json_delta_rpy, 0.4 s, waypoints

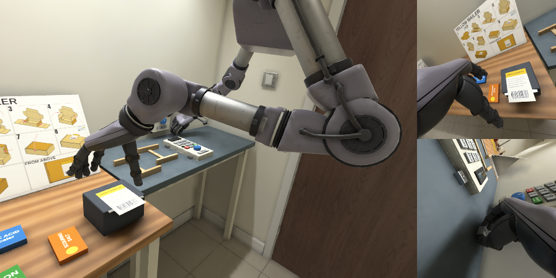R 434 -535 19, 50 -11 -86, 40 91 12, 22, tips 15 28 125, 22 65 126, 5 65 126, -11 40 66, -27 38 59. L 260 300 188, 0 0 -100, -100 0 0, 96, tips 15 12 123, 26 -105 124, 5 -106 125, -16 -106 122, -40 -102 103. Base. Camera -12 673 443, 19 -93 -32, -96 -24 13

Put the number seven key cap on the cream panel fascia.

{"right": {"position": {"x": -0.3, "y": -0.6, "z": 3.0}, "rotation": {"roll": 0.0, "pitch": 0.1, "yaw": 0.0}, "grip": 0.06, "thumb": {"thumb_x": 0.9, "thumb_y": 8.7, "thumb_z": -2.5}, "index": {"index_x": 0.0, "index_y": -4.2, "index_z": -0.8}, "middle": {"middle_x": 0.0, "middle_y": -4.0, "middle_z": -1.6}, "ring": {"ring_x": 0.0, "ring_y": 0.0, "ring_z": -2.5}, "little": {"little_x": 0.0, "little_y": 0.0, "little_z": -3.0}}, "base": {"forward": 0.0, "left": 0.1, "turn_left": 0.0}}
